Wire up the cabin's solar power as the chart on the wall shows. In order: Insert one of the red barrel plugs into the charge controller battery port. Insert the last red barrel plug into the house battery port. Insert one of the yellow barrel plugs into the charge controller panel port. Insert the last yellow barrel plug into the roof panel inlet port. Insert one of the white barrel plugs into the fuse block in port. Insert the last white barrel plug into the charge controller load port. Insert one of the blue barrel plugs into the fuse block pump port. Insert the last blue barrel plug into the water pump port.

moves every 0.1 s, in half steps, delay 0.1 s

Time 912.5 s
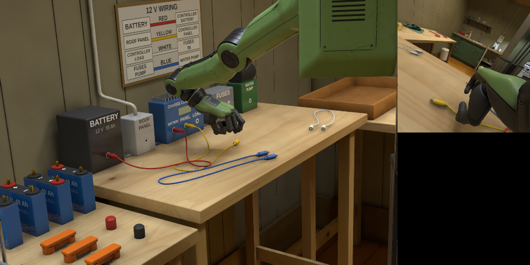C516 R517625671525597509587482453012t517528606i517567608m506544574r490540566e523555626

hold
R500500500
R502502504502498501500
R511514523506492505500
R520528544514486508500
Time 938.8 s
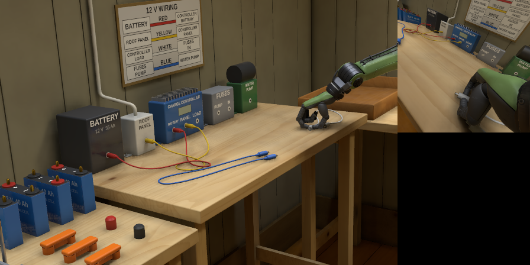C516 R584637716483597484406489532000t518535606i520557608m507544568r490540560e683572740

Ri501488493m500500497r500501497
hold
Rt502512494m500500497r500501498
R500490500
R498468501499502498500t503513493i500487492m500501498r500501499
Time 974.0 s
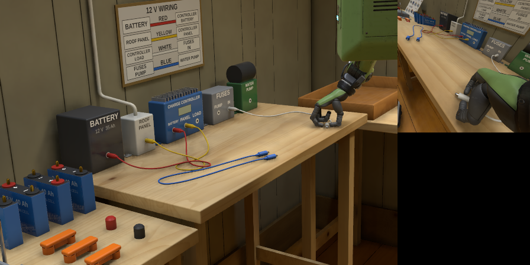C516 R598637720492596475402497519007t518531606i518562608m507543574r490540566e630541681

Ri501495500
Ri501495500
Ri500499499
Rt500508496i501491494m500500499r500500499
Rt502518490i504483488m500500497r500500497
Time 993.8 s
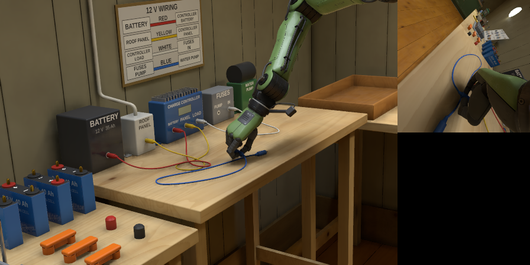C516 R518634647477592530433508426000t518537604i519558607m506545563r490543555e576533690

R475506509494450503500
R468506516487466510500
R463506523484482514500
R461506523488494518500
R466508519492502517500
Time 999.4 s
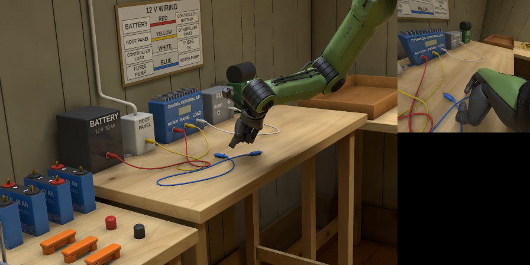C516 R518626646455588513537505593013t517527606i517567608m506543574r490540566e587581661

R493504505502502498500
R481512512503508492500
R470518520504516487500
R465522525506520483500
R467522522503518479500
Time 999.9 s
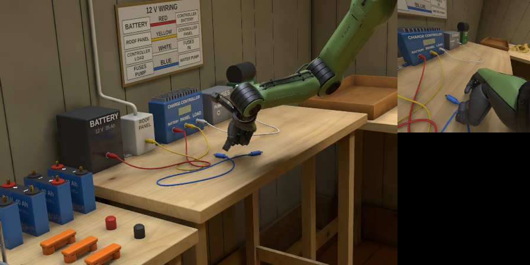C516 R512629650465591519546499589013t517527606i517567608m506543574r490540566e580581655

R474520519501516480500
R482518514500514484500
R487516510498512488500
R493518505499508490500
R498522502498504496500
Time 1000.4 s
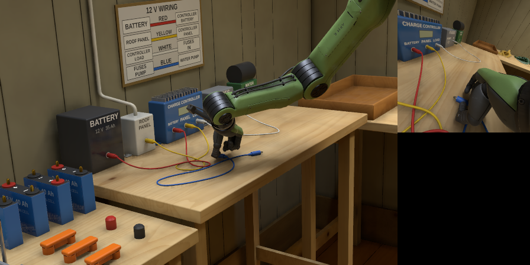C516 R508635654481596523556491583013t517527606i517567608m506543574r490540566e571580646

R500518502
R500508500
hold
Rt500499501
Rt500504501i501495500
hold
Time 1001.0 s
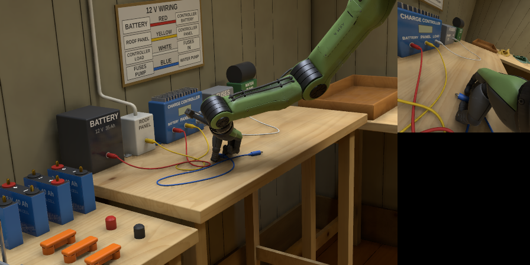C516 R508637654481596522556492582012t518528605i517567608m506543574r490540566e571581645

Ri501495500
Ri500495500
Rt499502500i500495500
R502502504t499502501i500495500
Rt499503501i500497500
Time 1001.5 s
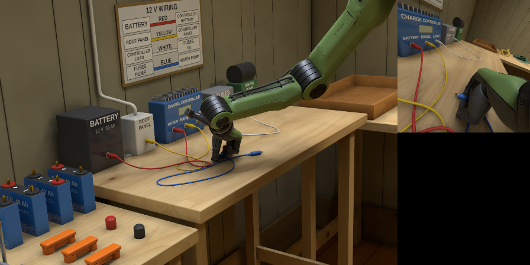C516 R508637653481596522556492582004t518533606i518559608m506543574r490540566e571581645

Rt500503499i501495498r500500499
Rt501513493i503486491m500500498r500500497
Rt503522486i505479484m500500497
Rt503523485i505478483m500500497r500500497
Rt503525484i505477483m500500497r500500497
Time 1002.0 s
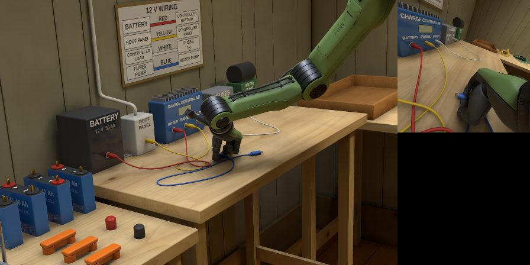C516 R508637654481596522556492582000t518535605i519556607m506543571r490540563e571581645

Rt503523486i505478485m500500497
Rt502519489i504481488m500500497r500500497
Rt502516491i504483489m500500497
R500492502t502520488i504480486m500500497r500501497
R500474500503496504500t503522486i505478484m500500497r500501497
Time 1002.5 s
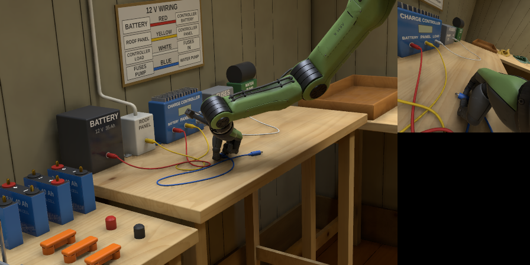C516 R508637654481596522556492582000t518535605i519557608m506543567r490541559e571581645

R492452499503486508500i505479484m500500497
R481436494501472510500t502518490i504482488m500500497r500501498
R464430489499462506500t502513492i503486491m500501498r500501498
R447430481498458498500t501511494i502488493r500501499
R441438477497462494500m500502499r500501500
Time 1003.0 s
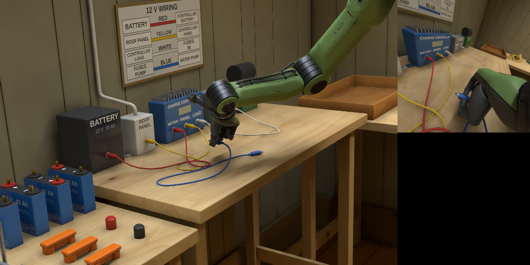C516 R502622652472594517537494593000t518535605i519557608m506544562r490542555e571577653

R449454482497472496500i500488493m500501500
R470474488498484500500
R489488495
Rt504512494
hold
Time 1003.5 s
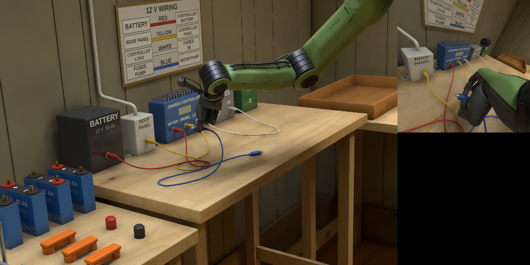C516 R493614648471595510519495598001t517535606i519556608m506545562r490543555e567574653

hold
hold
R500500500
hold
R500500498
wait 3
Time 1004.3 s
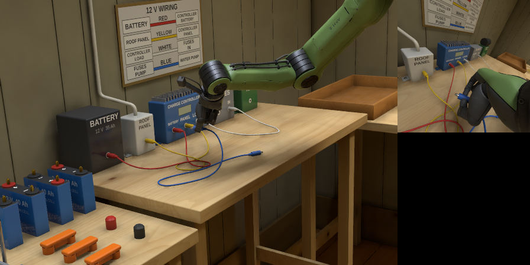C516 R493614648471595510520495598001t518535606i519556608m506545562r490543555e567574653

B500500497
B500500487
B500500473
R502500502 B500500459
B500500448
R500500502 B500500439
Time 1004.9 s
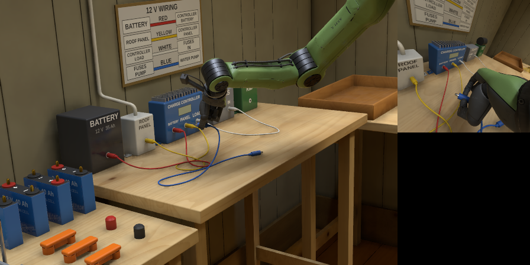C516 R499614663472595513528495596001t518535606i519556608m506545562r490543555e575574662

R500500502 B500500431
B500500426
B501500424
B501500426
B500500429
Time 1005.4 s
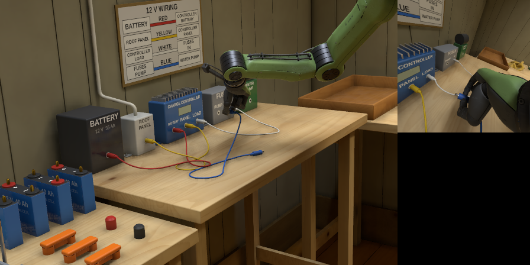C516 R523614702476595520553495585001t518535606i519556608m506545562r490543555e596574681

B500500435
B500500443
B500500454
B500500467
R499498498 B501500480
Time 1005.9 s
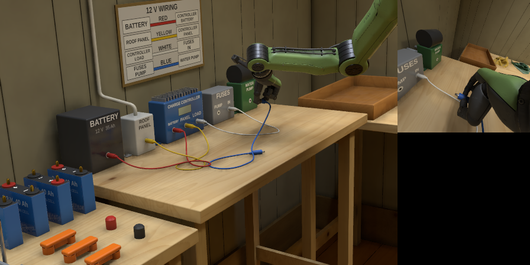C516 R549614727481595525569495572001t518535606i519556608m506545562r490543555e615574691

R497498497 B503500492
B512500495
B527500491
B542500484
Rt503512493 B549499480
